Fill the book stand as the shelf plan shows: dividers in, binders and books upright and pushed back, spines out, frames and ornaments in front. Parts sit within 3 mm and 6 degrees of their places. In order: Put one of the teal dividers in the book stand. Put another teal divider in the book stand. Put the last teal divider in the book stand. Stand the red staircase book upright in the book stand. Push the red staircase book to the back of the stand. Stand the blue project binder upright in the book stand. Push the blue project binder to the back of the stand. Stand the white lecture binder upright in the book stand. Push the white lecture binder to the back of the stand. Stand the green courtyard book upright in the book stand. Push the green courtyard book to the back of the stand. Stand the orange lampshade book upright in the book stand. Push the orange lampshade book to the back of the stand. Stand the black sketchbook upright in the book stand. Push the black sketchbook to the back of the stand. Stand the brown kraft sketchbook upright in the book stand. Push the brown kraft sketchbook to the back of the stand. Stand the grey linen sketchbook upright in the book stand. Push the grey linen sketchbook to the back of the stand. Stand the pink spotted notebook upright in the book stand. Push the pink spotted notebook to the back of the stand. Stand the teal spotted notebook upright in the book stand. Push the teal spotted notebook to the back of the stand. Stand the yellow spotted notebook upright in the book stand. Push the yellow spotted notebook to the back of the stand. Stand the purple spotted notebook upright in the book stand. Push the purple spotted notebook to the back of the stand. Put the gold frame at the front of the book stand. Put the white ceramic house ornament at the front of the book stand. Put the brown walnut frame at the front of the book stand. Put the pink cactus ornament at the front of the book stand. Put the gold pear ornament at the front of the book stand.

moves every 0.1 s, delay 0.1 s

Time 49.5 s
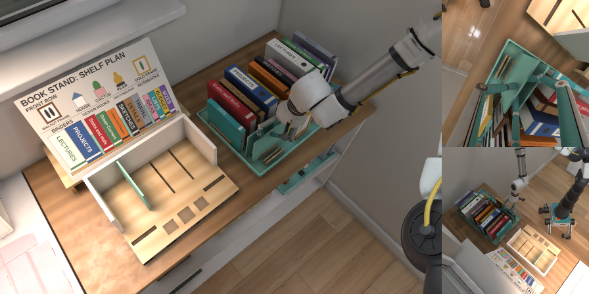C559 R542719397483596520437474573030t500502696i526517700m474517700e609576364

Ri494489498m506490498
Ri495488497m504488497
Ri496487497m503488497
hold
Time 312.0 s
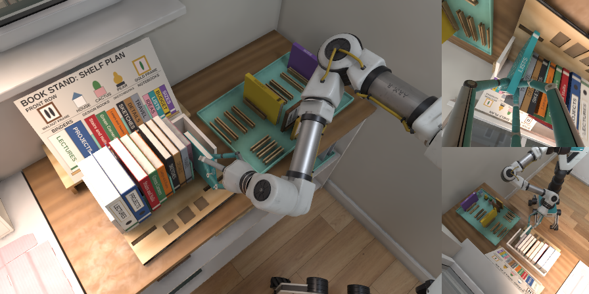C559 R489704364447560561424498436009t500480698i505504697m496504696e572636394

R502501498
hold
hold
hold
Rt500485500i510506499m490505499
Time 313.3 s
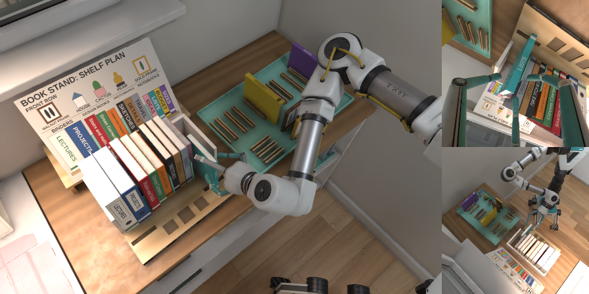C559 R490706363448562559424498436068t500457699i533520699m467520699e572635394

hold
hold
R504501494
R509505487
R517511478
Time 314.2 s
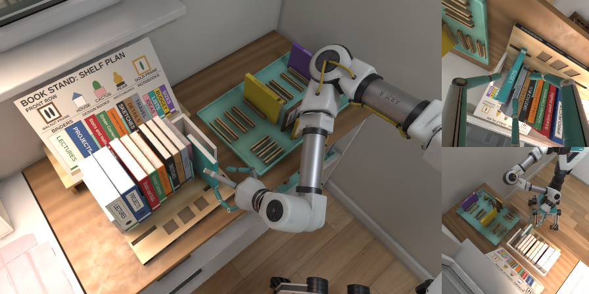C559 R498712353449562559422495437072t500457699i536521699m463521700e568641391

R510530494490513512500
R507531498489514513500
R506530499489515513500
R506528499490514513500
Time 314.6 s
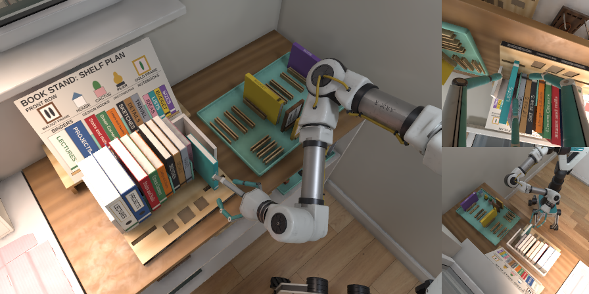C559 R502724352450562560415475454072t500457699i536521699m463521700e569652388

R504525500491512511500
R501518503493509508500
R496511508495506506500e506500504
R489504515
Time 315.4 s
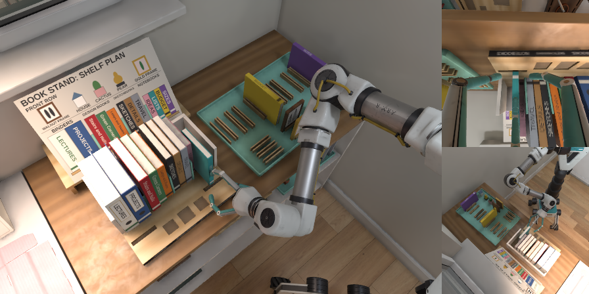C559 R496732360450562560413461469070t500457699i536521699m466520699e572654389

R483498518m496502501
R490498511
Rm496502501
hold
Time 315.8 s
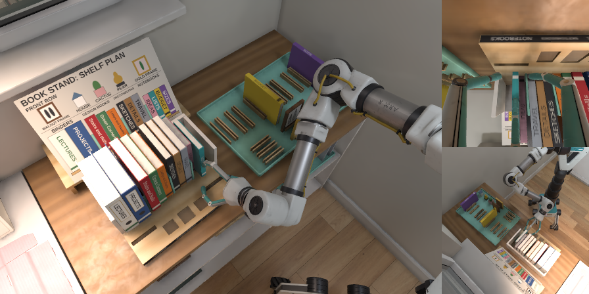C559 R491732366450562560413461469072t500457699i536521699m464521699e573652391

Rm497502500
hold
hold
hold
Rm496503501
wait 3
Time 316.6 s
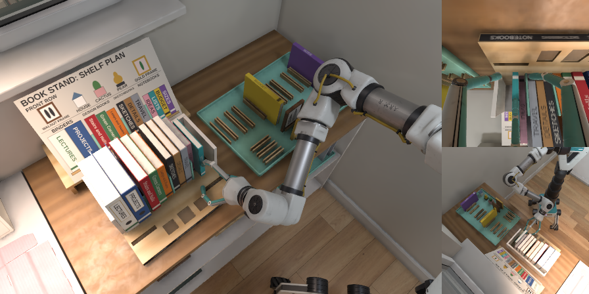C559 R490732366450562560414461469073t500457699i536521699m463522700e574652391

R496499503
R492499508m498501500
R489499511
R489499512
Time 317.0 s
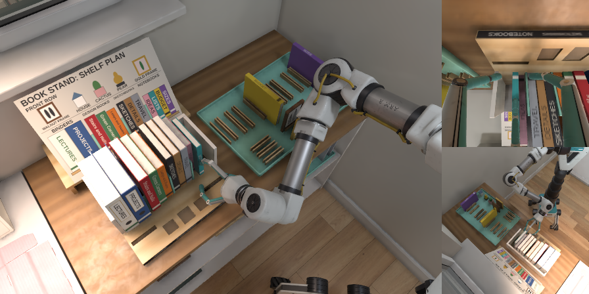C559 R489732368450562560414461469072t500457699i536521699m463522700e574652391

R491499509e500494502
R494499507
R496499503
hold
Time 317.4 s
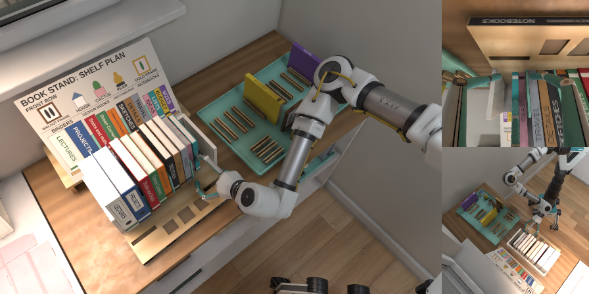C559 R486732371450562560414461469072t500457699i536521699m463521699e573650392

hold
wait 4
R505498494t500505500i496497500m504498500
R510494489t500511500i491494500m510495500
R516481487499498498500t500512500i490494500m510494500
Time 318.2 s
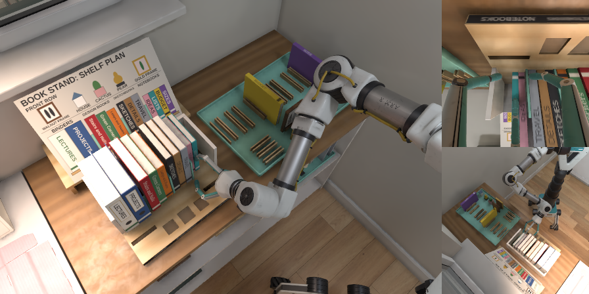C559 R485732371450562560414461469071t500459699i536521699m463521700e573650392

R520466490498497497500t500511500i490494500m510494500
R524451503496494494500t500503500i496498500m505497499e533468525
R526445517493491491500t500514496i482490495m519489494e551458531
R526447533492489488500t500503500i497499500m503498500e567453533
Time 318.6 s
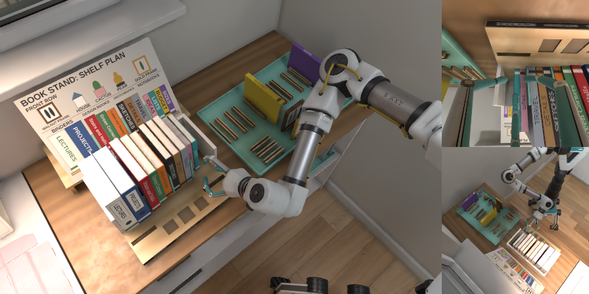C559 R492723368450565557413463467042t500473699i524514699m476514699e578645396

R526453544491488487500t500508499i490495498m509495498
R523462553491488487500t500496502i506503503m494504503
R522471559491489487500
R520480563492490488500i506503502
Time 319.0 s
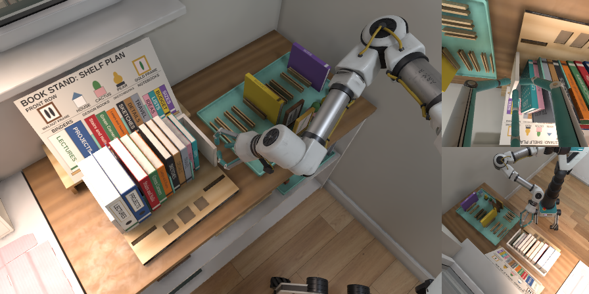C559 R500708382454578543414472458023t500480698i515509698m485509697e602631406

R518486566493491488500
R518491566493492489500m499500500
R518494567494492489500
R519497567494492489500
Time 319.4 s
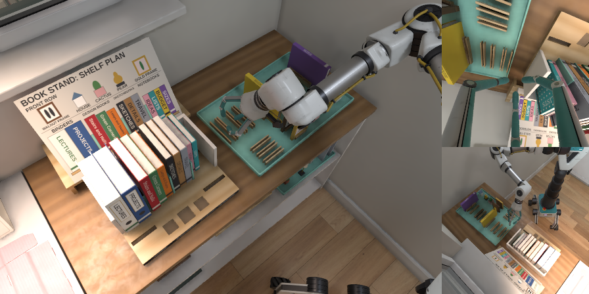C559 R507704404462587531415480451034t500476699i520512700m480512699e621625408

R519498567495493488500
R519497566495493488500
R520497565495493488500
R522498563495493488500
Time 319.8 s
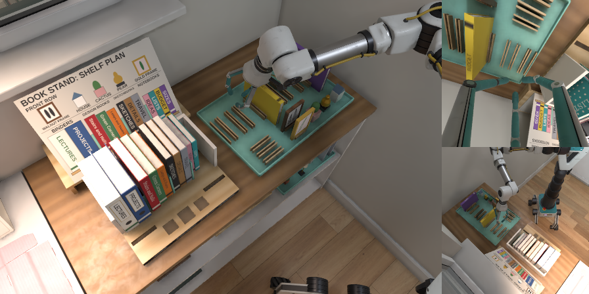C559 R514704427472594521418488444035t500476699i520512700m479512699e626624407

R523499560496493488500
R520501552497494489500
R517504542497495491500e477498501
R512506528498496493500
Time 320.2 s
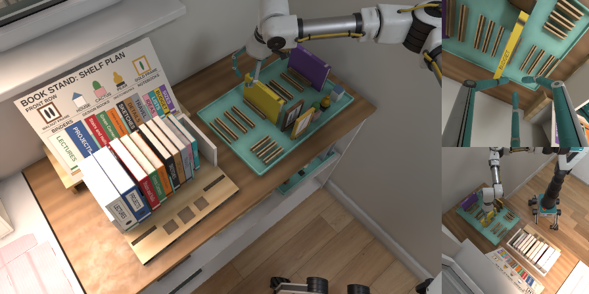C559 R522704448484598514422496438035t500476699i520512700m479512699e621623408

R509507518
R506507509
R504506504501500499500
R502503501
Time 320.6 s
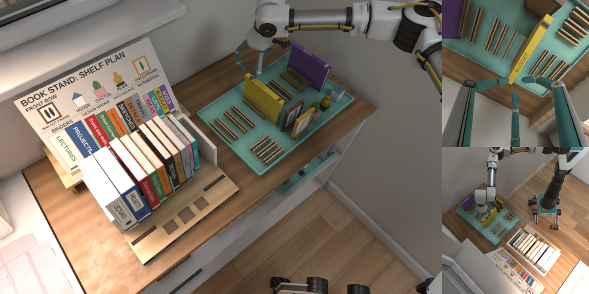C559 R525707456490599511424499435035t500476699i520512700m479512699e616623408

R501501499
hold
hold
hold
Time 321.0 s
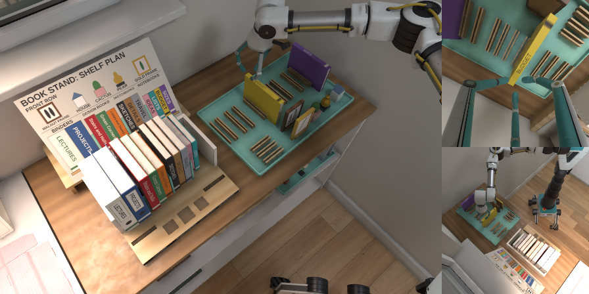C559 R526709457490599512424500435035t500476699i520512700m479512699e616623408

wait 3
R501503498500499499500
R501507498
R500513498
R500516499
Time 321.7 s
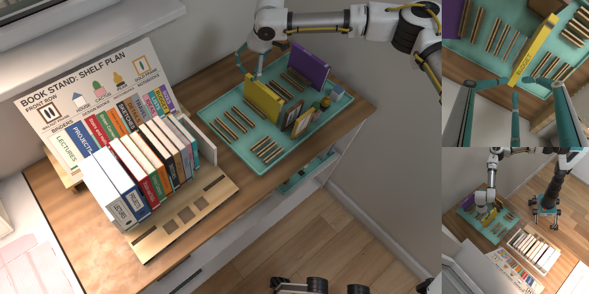C559 R526710457491599511424501435035t500476699i520512700m479512699e615624408

R501518499
R501518499
R501516498
R501513498
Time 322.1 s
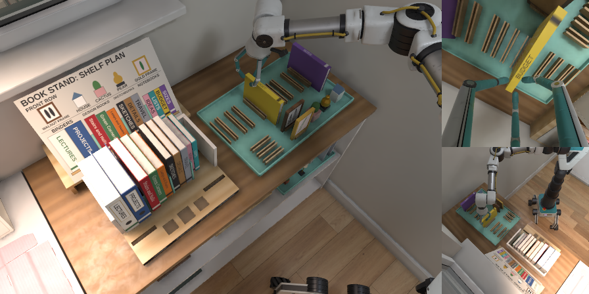C559 R526717457491599511424501435035t500476699i520512700m479512699e614625407

R502508498501500500500
hold
R501500498
R501499498500500500500
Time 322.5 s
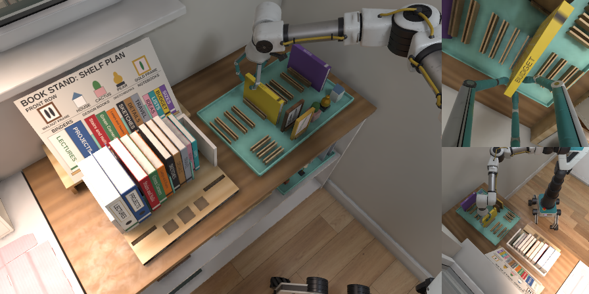C559 R526720457491599512424501435035t500476699i520512700m479512699e613626407

hold
R501498499
hold
Rt500505500i495497500m505497500
Rt500510500i490494500m509495500
Rt500511500m510494500
Rt500507497i490494495m509494496
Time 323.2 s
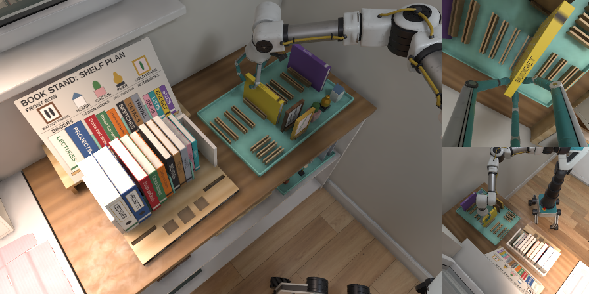C559 R526720457491599512424501435025t500481699i516509700m484509700e613626407

Rt500519491i476484487m523485488
Rt500532484i465476478m535477478
Rt500534484i473477483m528477482
Rt500536484i475475484m525476484
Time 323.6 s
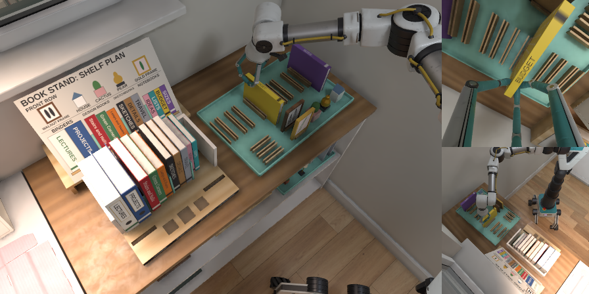C559 R526721457491599512424501435010t500483697i504508695m496508695e613626407

Rt500534486i476474484m524475484
Ri476473484m524474484
Ri477473484m523474484
hold
Ri478472485m522473485
hold
Rt500535485i479472485m521473485
R501497498
Ri481472486m520473486
Rm519473486
Ri482471486m518472486
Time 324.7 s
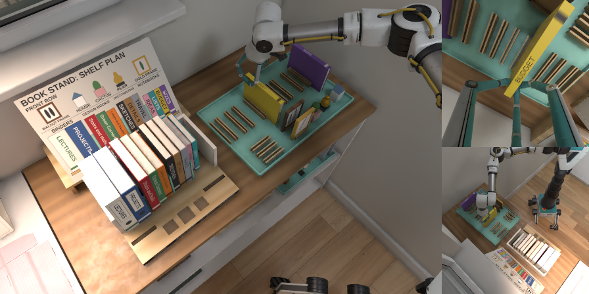C559 R526720457491599512424501435009t500481698i504506696m496506696e613626407

hold
Ri484471486m517472486
R501496499
R501491498t500537484i485471487m516472487
R501483498501500500500
R501472498502500501500i487471488m514472488
R502464498
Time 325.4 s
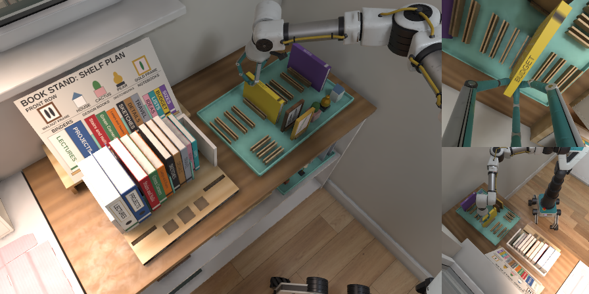C559 R526718457491599512424501435009t500481698i504505696m496505696e614625407

R502458499502500502500m513472488
R502454498503500502500
R502449497505500504500
R503444496508500506500
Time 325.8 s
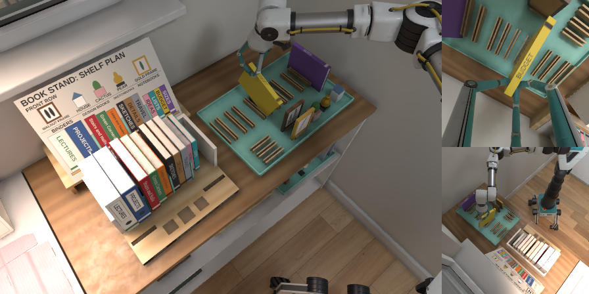C559 R526704457488598515424501435009t500480698i504505697m495505696e620623408

R504438495512500509500
R505434494514500511500e534499497
R504433492514500512500e532502496
R501435489513500512500
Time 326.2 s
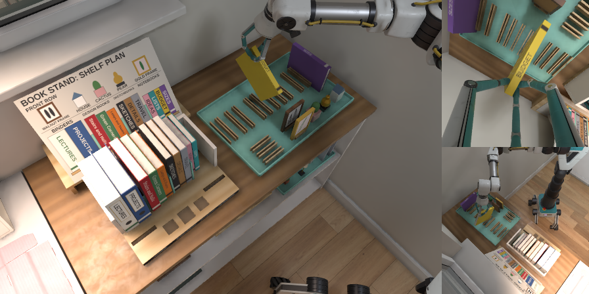C559 R526686457479594527424501435009t500480698i504505697m496505696e629622407

R492446476512500510500
R482461461510500508500t500539483i487471487m512472488
R474479448509500508500
R469491442509501508500
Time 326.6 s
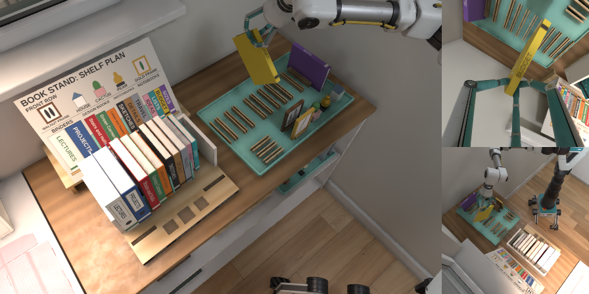C559 R523667451467586540424501435009t500480698i504505697m496505696e636622406

R468498440509501508500
R467500440509501508500
R465498440509500508500e470501503
R465496441509500508500
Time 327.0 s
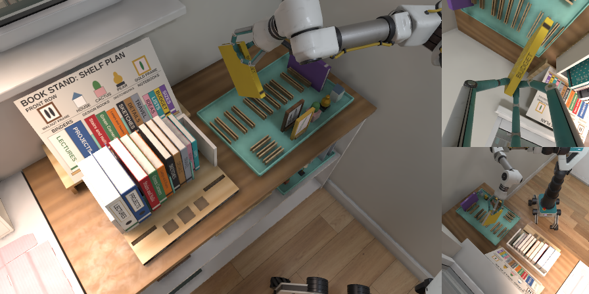C559 R511665432460577550423501436009t500480698i504505696m496505696e630622407

R466493440509500508500
R468492440509500508500
R471490438510500509500
R474490438510500509500e450494496
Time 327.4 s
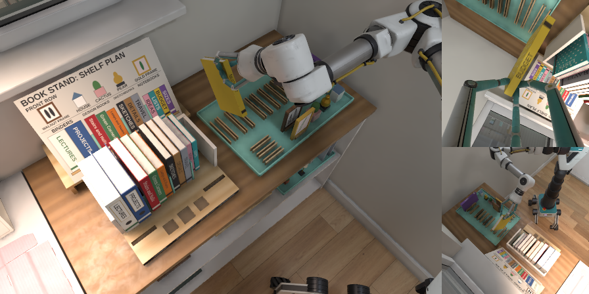C559 R499663413453567558423501437009t500480698i504505696m496505696e615624408

R477492437510500509500e447491492
R480492439511500509500m511472489e448492490
R484497445509499508500e452500488
R489502456507499506500e461505488
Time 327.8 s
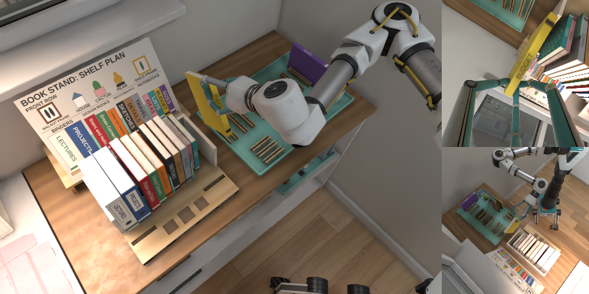C559 R489659390446553566423500437009t500480698i504505696m496504696e591623404

R494506470505499504500
R497508480
R499507489502500501500
R500505494
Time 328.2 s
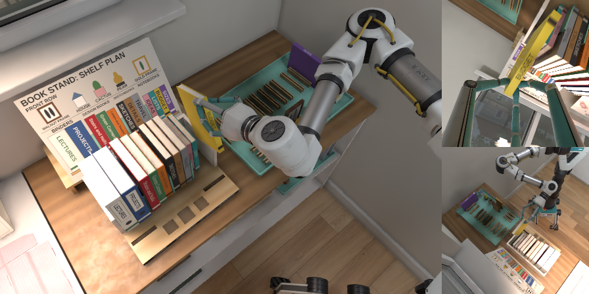C559 R486661380443547568423500436009t500480698i504504696m496504696e584624401

R500503496
hold
R501498498
Rt500540482i488472488
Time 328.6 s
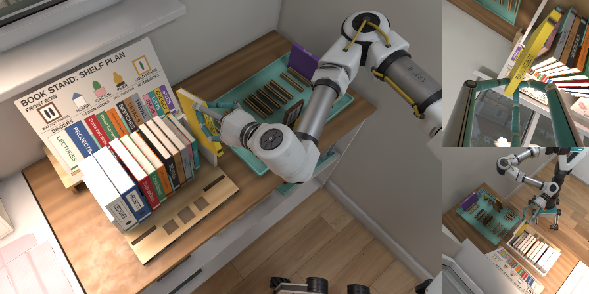C559 R486663379443546568423500436009t500480698i504504696m496504696e582625400

R502497499501500501500
hold
hold
R501498498
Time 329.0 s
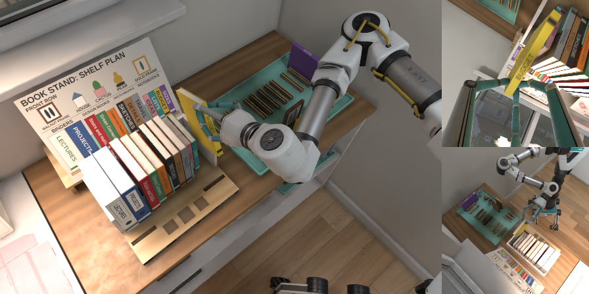C559 R486663379443545569423500436009t500480698i504505697m496505696e583626401

hold
hold
hold
hold
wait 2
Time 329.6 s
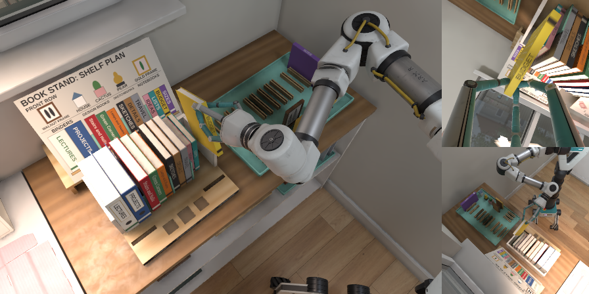C559 R486663379443545569423500436009t500480698i504505697m496505696e582626401

hold
hold
R501498498
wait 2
R502504499500499500500
R502512499
R502524500500498500500
R501534499
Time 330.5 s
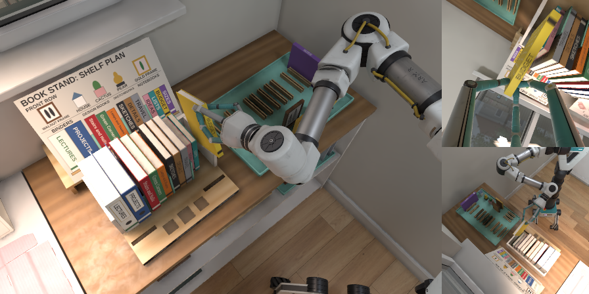C559 R486666379443546568424500436009t500480698i504505697m496505696e583626401

R500542498e502514500
R498546496t500541481m510473489e496515497
R497548494e493517495
R497547494e493518495
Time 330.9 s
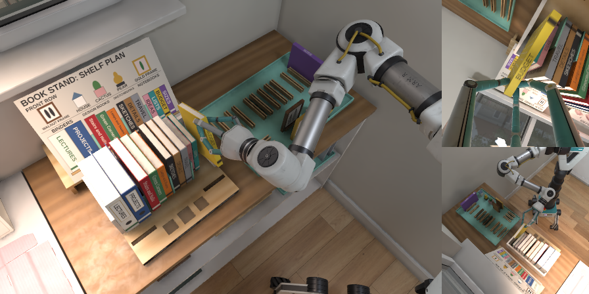C559 R485681379442546567424500435009t500480698i504505697m496505696e582631400

R498540495e494516495
R499532497e497513497
R500523497e499510498
R501517497e500507499
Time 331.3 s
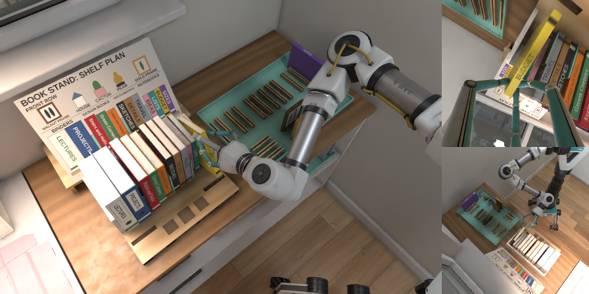C559 R484695378442545567424500435009t500480698i504505697m496505696e579637398

R504509494499500499500
R508505490497500498500t500536486i469480480m531480480
R514507484495500496500
R518510479493500494500
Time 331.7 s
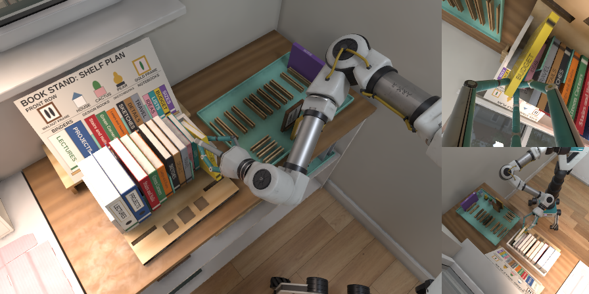C559 R485699376442547567424499435009t500481698i503506696m496506696e578639397

R521512475491500492500
R521514475491500492500
R517513479492500493500
R513510484494500495500
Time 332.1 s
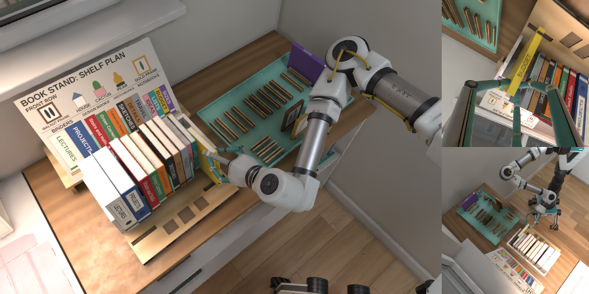C559 R492703368446557562424499435009t500482698i503507696m497506696e578640397

R508506490496500497500
hold
hold
R501500499
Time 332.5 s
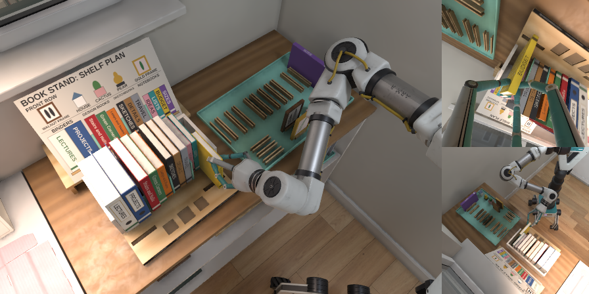C559 R495705364448562560424499435009t500482698i504507696m497507696e578641397

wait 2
Rt500486501i516505503m483505504
Ri517505503m482506504
Rt500485501i517506504m482506504
Rt500484500i516508502m484508502
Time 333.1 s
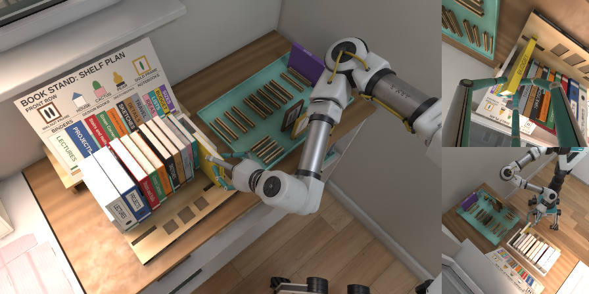C559 R495706365449562559424499435034t500470698i517510699m483511699e578641397

Rt500489500i514508500m486508500
Rt500494501i513507500m487508500
Ri508505499
Rm496502500
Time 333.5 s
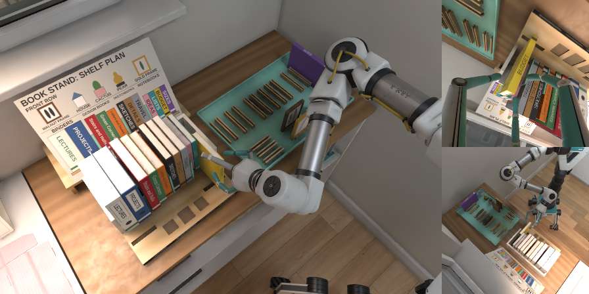C559 R495706365448562559424499435070t500457699i535520700m465521700e578641397

Ri502501500
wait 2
R505502494
R510505488e498502499
R518511478e493507495
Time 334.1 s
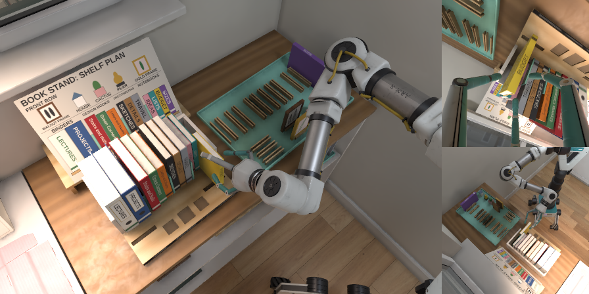C559 R495706364448562559424499435072t500457699i537521700m463521700e578641397

R523516471499500500500
R523523472497504503500
R519528478494508507500
R513530487491512511500
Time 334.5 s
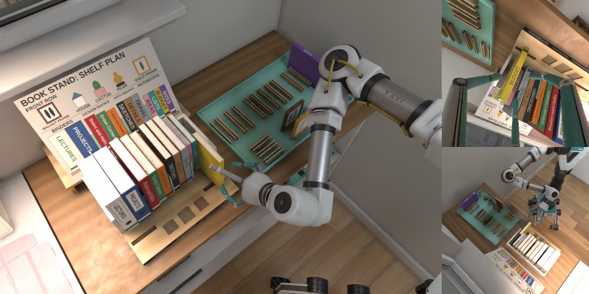C559 R502711356448562559424498435072t500457699i537521700m463521700e575645394

R509530494489514513500
R506530498489515513500
R505530498489515513500e506519496
R504527498490514513500
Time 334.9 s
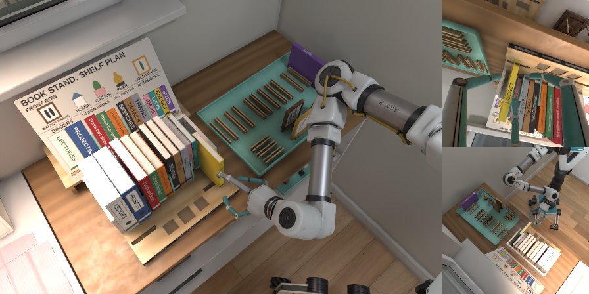C559 R506723354449562560415477452072t500457699i537521700m463521700e575656390

R503524499491513512500
R500517503493509508500
R494510509495505505500
R487503517
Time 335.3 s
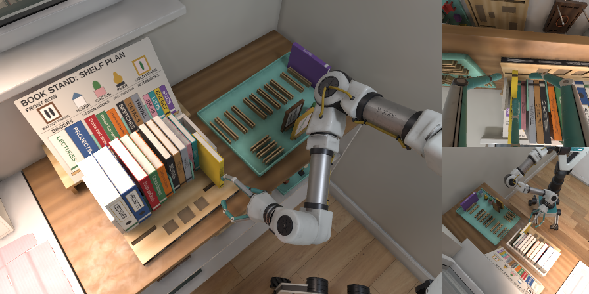C559 R506731354450562561413463466072t500457699i537521700m463521700e576660389

R481501523499501501500
R477499528m498501500
R475498529e505485509
R479498526m497502500e505486508
